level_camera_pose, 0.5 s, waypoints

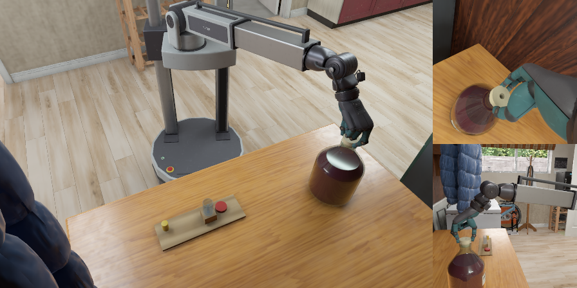R 415 659 669, 0 100 1, 48 1 -88, 41, tips 15 13 123, 24 70 123, 6 68 123, -8 28 64, -17 31 56. Camera 1694, 0 71 70, 100 1 0
R604665417500600501548501412041t500500500i500500500m500500500r500500500l500500500

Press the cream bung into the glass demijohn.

R604666417500600501548501412026t500512498i499490498m500493498r500500499l500500501
